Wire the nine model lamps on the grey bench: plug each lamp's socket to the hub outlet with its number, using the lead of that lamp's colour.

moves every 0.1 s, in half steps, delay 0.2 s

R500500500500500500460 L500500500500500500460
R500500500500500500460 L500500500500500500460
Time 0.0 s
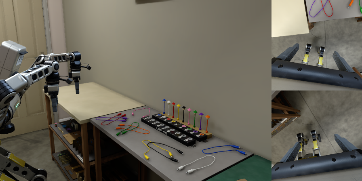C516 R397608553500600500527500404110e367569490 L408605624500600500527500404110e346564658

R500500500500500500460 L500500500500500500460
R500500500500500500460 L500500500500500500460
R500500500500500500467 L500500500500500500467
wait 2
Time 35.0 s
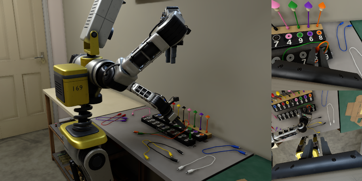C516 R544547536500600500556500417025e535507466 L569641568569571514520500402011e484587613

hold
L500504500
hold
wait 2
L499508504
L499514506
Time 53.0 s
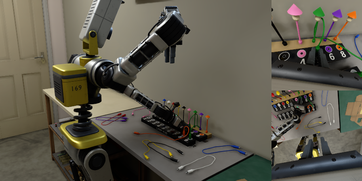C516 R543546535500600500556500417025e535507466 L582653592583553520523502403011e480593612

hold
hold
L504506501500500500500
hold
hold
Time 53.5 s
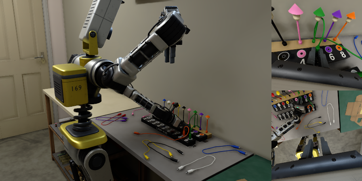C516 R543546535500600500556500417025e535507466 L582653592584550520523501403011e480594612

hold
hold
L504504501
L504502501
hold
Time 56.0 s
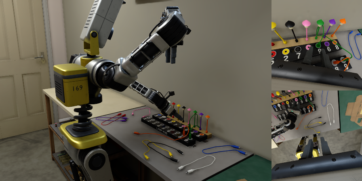C516 R544547536500600500556500417025e535507466 L567638593574566515518501402025e476582629

L417466542498506525500
L414468545498504525500
L414468545496504526500
L414468545496506528500
L412468545498506527500e438454541
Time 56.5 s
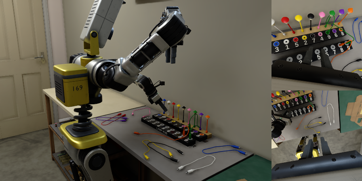C516 R544547536500600500556500417025e535507466 L544628602557581509513501401025e463569645

L412468545498504525500e436454535
L412468547498504527500
L412470547498506527500
L412470545498506527500
L412472545500504525500
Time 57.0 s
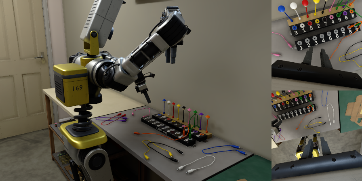C516 R544547536500600500556500417025e535507466 L520618614537593503508500400025e446558655

L414474545500504525500
L414480543500504525500
L415486540499504523500
L417490540499504521500e433490501
L418494538501504520500e438490498
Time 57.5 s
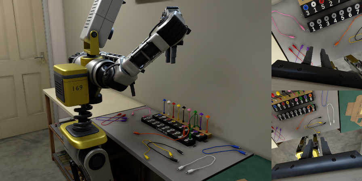C516 R544547536500600500556500417025e535507466 L496612625515599501503500400025e426552659

L431498531502502516500
L450500522501502512500
L472500511
hold
hold
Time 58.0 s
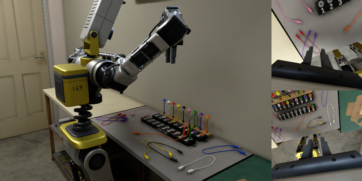C516 R544546536500600500556500417025e535507466 L477610632501600500500500400025e410551658

hold
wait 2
R498502500
R495504505501500504500
R490508511502500508500
R485512514505500511500
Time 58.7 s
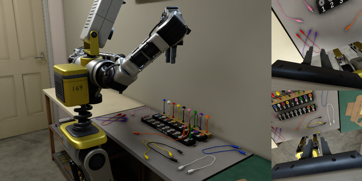C516 R544547536500600500556500417025e535507466 L477610632500600500500500400025e410551658

R479514517505498513500
R474516522506498517500
R468520528507500523500
R462520530506500527500
R456520533507502529500
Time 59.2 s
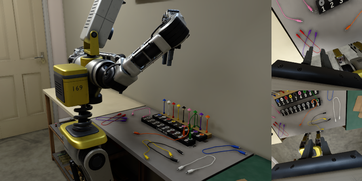C516 R539550540489599503557509418025e538509468 L477610632500600500500500400025e410551658

R449518537508504533500
R445514536509504539500
R441510538508506543500
R437506539507508546500e531536517
R436500542506510550500
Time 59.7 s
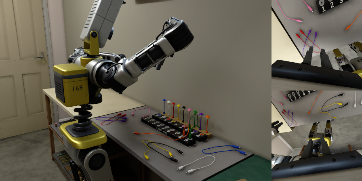C516 R527555548463593509550528418025e543514472 L477610632500600500500500400025e410551658

R438492541505514554500
R440484543501516557500
R445474544498518562500e527548518
R453468544495520565500e528558516
R465464545491522568500e526562513
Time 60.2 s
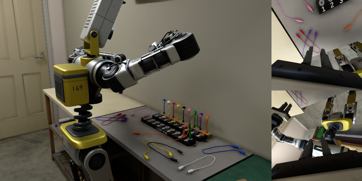C516 R508554560423561519519549415025e550523477 L477610632500600500500500400025e410551658

R476460547488524571500e522562513
R489458550482524574500e518562516
R506460552477524575500e515566513
R523468556469526579500e512570507
R541478560460526583500e508572508
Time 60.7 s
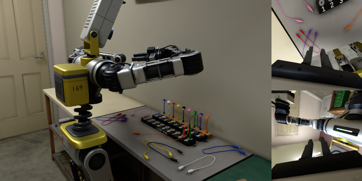C516 R499544573406506533470534411025e557539482 L477610632500600500500500400025e410551658

R559492566447524590500e503578505
R578514578431520600500e500576508
R587538582420514607500e496572509
R585554575420508605500e494560508
R576564562427504601500e493550504
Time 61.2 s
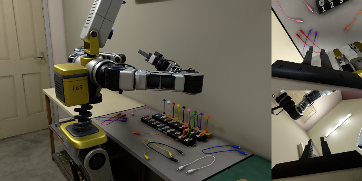C516 R511540591434461564453455424025e559559485 L477610632500600500500500400025e410551658

R566568552433502598500e493540506
R560574544436500597500e493534506
R554576537442502596500e493530506
R544578529446504595500e493530506
R536582522449504596500
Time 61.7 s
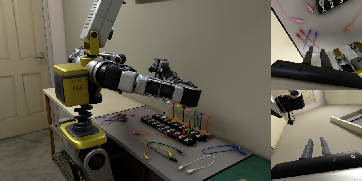C516 R531558608470474592527405482025e557572486 L477610632500600500500500400025e410551658

R530586515449506596500e491530506
R523586509451510596500e490530502 L500500502
R515586501453514595500e491528504
R509586496454516595500
R500584492456516594500
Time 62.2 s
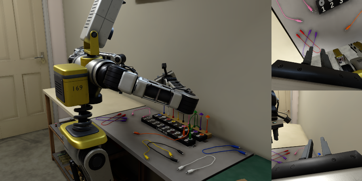C516 R540581614485506599592465516025e555580488 L477610633500600500500500400025e410551658

R491580486455518591500
R483576481455520587500
R480570478456522584500
R475566473455522580500e488522503
R471558472456522576500e486524503
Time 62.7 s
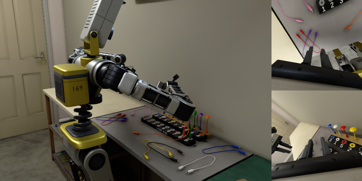C516 R539603611482538591585552496025e552587489 L477610633500600500500500400025e409551658

R466554469455522572500e488522503
R466548467456522568500e488520503
R464540467457522563500e488518503
R464534467458520559500e488518503
R464530467457518555500e490518502
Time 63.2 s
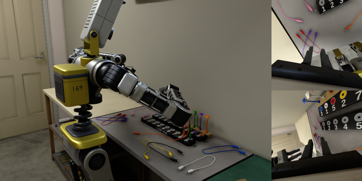C516 R531619603465557575528582451025e549593490 L477611633500600500500500400025e409551658

R466524467459516551500e490516502
R468520468461516546500e490514500
R468516470464514541500e490514500
R470514470466512537500e490514500
R473508473467510532500e492510502
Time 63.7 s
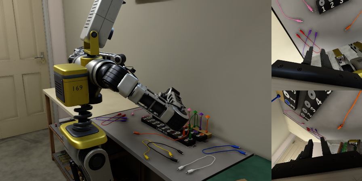C516 R523626594448562559483561422025e546598490 L477610633500600500500500400025e409551658

R476506475470508530500e492510502
R478504478473508525500e494510499
R483504479476506520500e494508499
R484502483480504519500e494506499
R487502487483504516500e496506499
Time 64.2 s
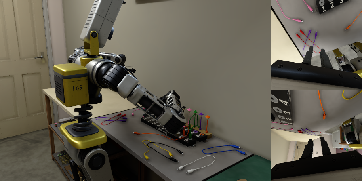C516 R515629586434560544459521411025e543601490 L477611633500600500500500400025e409551658

R491502490486504511500e498504499
R494500491491502506500e498502499
R495500495495500503500
R497500497497500503500
hold
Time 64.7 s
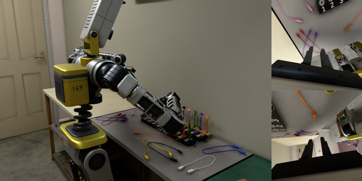C516 R512630582428558538455502411025e542602490 L477610633500600500500500400025e409551658

hold
hold
R500530500
R500558500
R500568500
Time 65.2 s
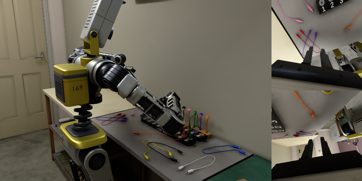C516 R511630582427557537455500411025e542602490 L477610633500600500500500400025e409551658

R500568502
R500568502
R500564500
R500540498
hold
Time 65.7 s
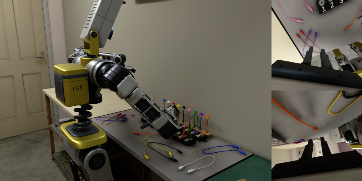C516 R511647582427557537455500411025e537608491 L477610633500600500500500400025e409551658

hold
hold
hold
R486504509
R470510519500502500500
R464512521
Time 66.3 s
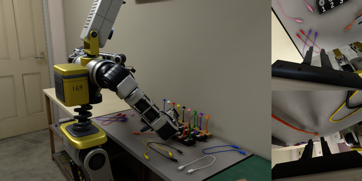C516 R511652582427557537455500411025e536609492 L477610633500600500500500400025e409551658

R469514517
R477516514
R483518508
R491518504
R497520503
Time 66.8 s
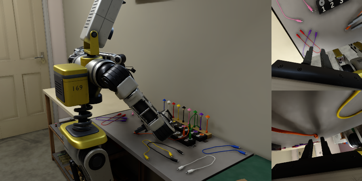C516 R503656587427557538454500411025e533612495 L477610633500600500500500400025e409551658

hold
hold
R500502500500500498475
hold
hold
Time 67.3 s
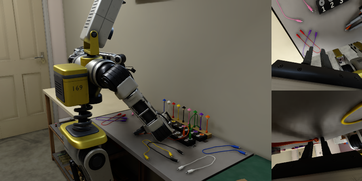C516 R502659587427557538454500411025e531613496 L477610633500600500500500400025e409551658

hold
hold
hold
R506486499500500498500
R514470499497498495500
R520454499496494493500
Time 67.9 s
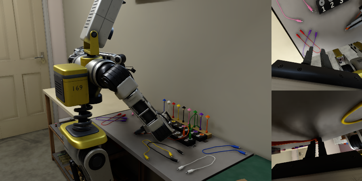C516 R502659587428558538454500411010e531613496 L477611633500600500500500400025e409551658

R524448496496492491500
R527444494495492489500
R531442493493490487500
R539444491492486485500
R549446489492484481500
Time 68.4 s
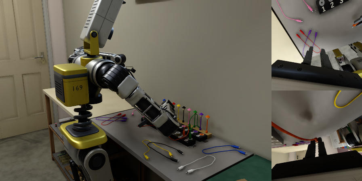C516 R508646586431566531459501409010e538607497 L477610633500600500500500400025e409551658

R557452489491482478500
R563460487490480474500
R566472484491480471500e530450522
R568482484493480471500e526452516
R569490486493480471500
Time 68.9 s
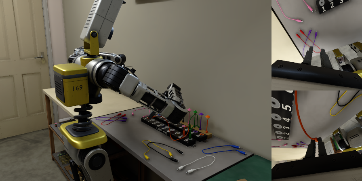C516 R524633583443581515475500403010e547595503 L477610633500600500500500400025e409551658

R567494486495480470500
R567496486495480470500
R567496486497480470500
R567496486497480470500
R569496486499480469500
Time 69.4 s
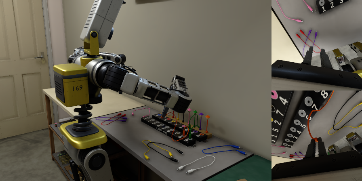C516 R543630580467594502494500400010e552584507 L477610633500600500500500400025e409551658

R569496486501478471500
R566496484501480471500
R567496486503480470500
R567496486503480470500
R569494486505480470500
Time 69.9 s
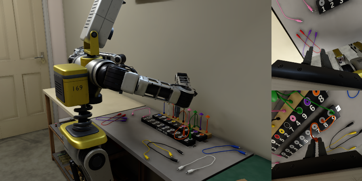C516 R561629576494600499514500401010e554578506 L477610633500600500500500400025e409551658

R567496486507480470500
R565500489508480471500
R565502489508480471500e504488466
R561510488510480471500e502496463
R555518491512480473500e497508462
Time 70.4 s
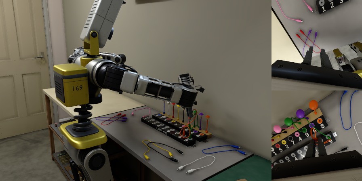C516 R580628573521597508533500406010e556575499 L477610633500600500500500400025e409551658

R550530492513480474500
R542538494511480477500
R528544498510484479500
R516544500508488484500
R509544502507492488500
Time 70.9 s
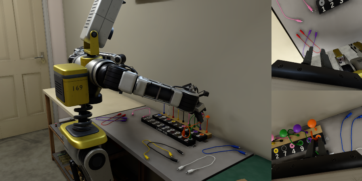C516 R594636572541588524551500414010e556577489 L477610633500600500500500400025e409551658

R506542501506494490500
R502534501504494493500
R500526502503496495500
R500514502501498498500
hold
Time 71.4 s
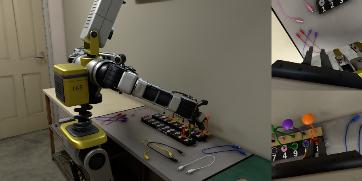C516 R596647572547582532557500418010e553583486 L477610633500600500500500400025e409551658

R500500500
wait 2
R498506500
R497512503
R499516502
R500514498
R500512498
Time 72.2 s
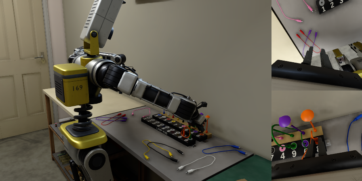C516 R596649573548582533557500418010e552585487 L477610633500600500500500400025e409551658

R499514496499500502500
R497518497
R497522497
R497524495e501500506
R496528493497500505500e501500506
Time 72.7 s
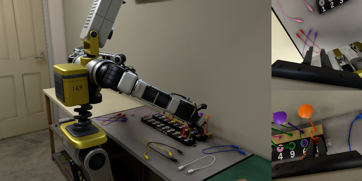C516 R596652573547581533558500418010e552586487 L477610633500600500500500400025e409551658

R494534493496500507500
R494542491
R494548491
R493554489494500508500
R493556489
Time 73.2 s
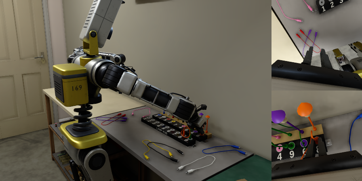C516 R595652573548581534558500418010e552586488 L477610633501600500500500400025e410551658

L506502501499500502500
hold
hold
R496540493494502508500
R497524497495502505500
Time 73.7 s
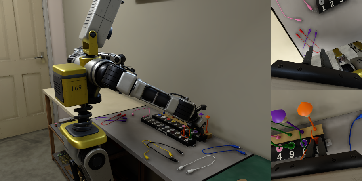C516 R595652572548580534558500418010e552586488 L476610632500600500500500400025e410551658

R500510498497500505500
R500500502499500502500
R500496502
R500496502500500500515
hold
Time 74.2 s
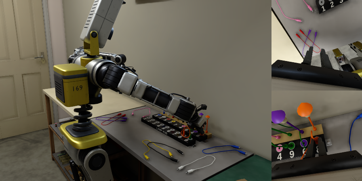C516 R596652573548581533557500418010e552586487 L477611633500600499500499400025e410551658

R500498500
hold
hold
hold
R495484495499496502500
R488466493496492507500
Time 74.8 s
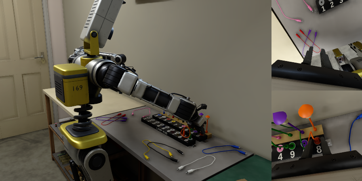C516 R596652573548581533557500418025e552586488 L477610633500600500500500400025e410551658

R481450488492486510500
R474444484491480512500
R473450480487478515500
R470460478484474518500
R468472479482472519500
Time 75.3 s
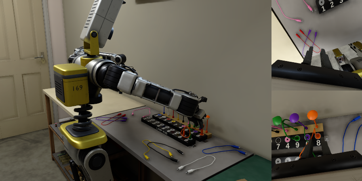C516 R591640569537587533567500426025e554580483 L477610633500600499500499400025e410551658

R468482479481472517500e508472498
R470492476481474515500
R472498476481474515500
R472502478480474513500
R472504478480472511500
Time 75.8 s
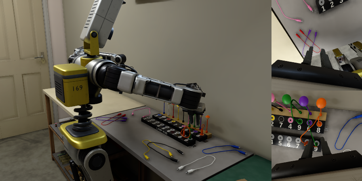C516 R582635563515596523584500446025e556572481 L477611633500600499500499400025e410551658

R470506476478472511500
R472506476478474511500
R472506478478474509500
R472506478477474507500
R472506478477474505500
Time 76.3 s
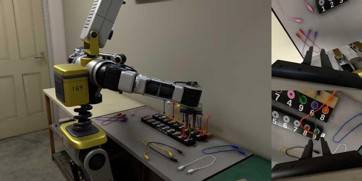C516 R576636557502600507594500467025e557571483 L477610633500600500500500400025e410551658

R472506478474472504500
R472504478476472504500
R472504478476474504500
R474504475476474502500
R474506475475472500500
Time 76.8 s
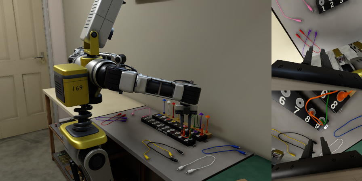C516 R567637550499598482600500495025e558570488 L477611633500600500500500400025e410551658

R472506478475474498500
R473508480477474497500e502496524
R475510479477472497500
R477514479476474495500
R479520482478474493500
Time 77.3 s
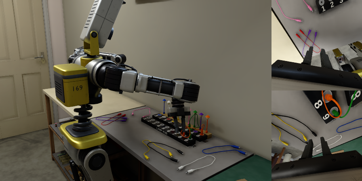C516 R560639543509592461598500521025e558570494 L477611633500600500500500400025e410551658

R482528484478474493500
R487538487477474491500
R490546492479476490500
R495544497484480493500
R500534500491486496500
